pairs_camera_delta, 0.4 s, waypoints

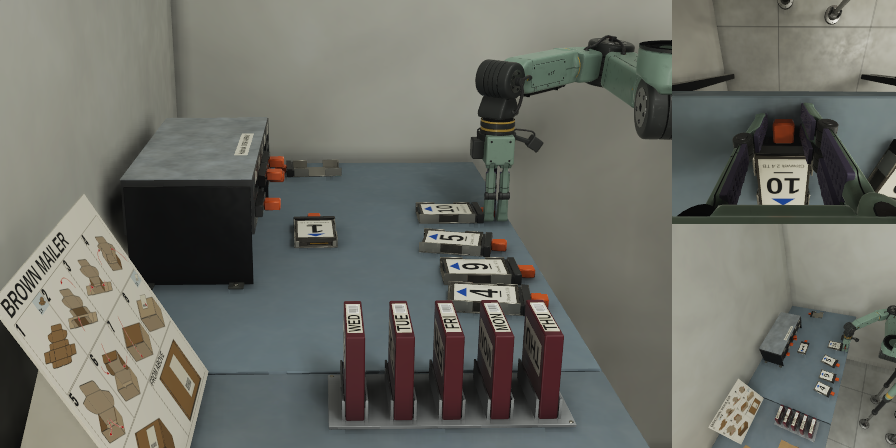R 300 -31 1752, 0 95 32, 2 32 -95, 39. Base. Camera 549, 0 -95 -32

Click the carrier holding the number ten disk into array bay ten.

position x=+0 y=+0 z=+0 grip=-27
